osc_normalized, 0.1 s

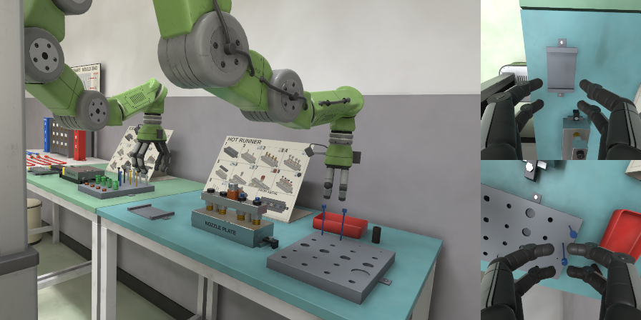R 605 -239 110, 0 0 -100, 94 34 0, 16, tips 18 -16 130, 18 16 130, -18 16 130, -18 -16 130. L 433 335 129, 0 0 -100, 100 0 0, 54, tips 18 35 147, 18 -35 147, -18 -35 147, -18 35 146. Base. Camera -198 -546 299, 78 62 -12, 63 -78 6

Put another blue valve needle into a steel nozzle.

[0.036, -0.068, -0.023, -0.001, 0.002, 0.025, 0.75, 0.000, 0.000, 0.000, 0.000, 0.000, 0.000, 0.000, 0.000, 0.000, 0.000, 0.000, 0.000, 0.000, 0.000, 0.000, 0.000, 0.000, 0.000, 0.13, 0.000, 0.000, 0.000, 0.000, 0.000, 0.000, 0.000, 0.000, 0.000, 0.000, 0.000, 0.000, 0.000, 0.000, 0.000]
